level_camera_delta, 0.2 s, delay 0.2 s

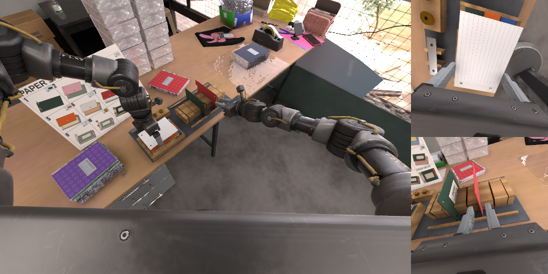R 72 591 567, -62 42 66, 73 0 69, 26. L -225 582 370, 0 100 0, 68 0 -74, 100. Base. Camera 1427, 0 85 52, 100 0 0

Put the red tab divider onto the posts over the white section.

R486502515500500500500 L500506500500500500492
